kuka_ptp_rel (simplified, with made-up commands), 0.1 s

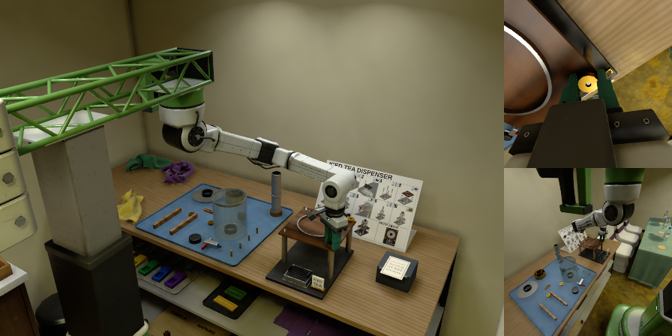R joints 13 64 91 84 -64 -86 -66, 570 -432 168, 0 0 -100, -53 -85 0, 29. Torso joints 611. Base. Camera -685 -869 1073, 77 47 -42, 51 -86 -2

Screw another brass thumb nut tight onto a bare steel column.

PTP_REL {A1 -0.01, A2 0.69, A3 0.87, A4 0.13, A5 -0.64, A6 0.87, A7 10.91}
GRIP(0.0)
